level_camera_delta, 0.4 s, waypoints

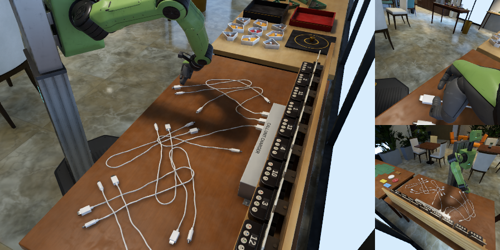R -25 705 1113, -37 92 -8, -4 7 100, 9, tips 17 30 107, 18 64 108, 6 43 74, -10 40 66. Base. Camera 1536, 0 65 76, 100 -1 0

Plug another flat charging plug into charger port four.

R493532496494488489504t500497501i500503500m500500500r500500500 B500500500
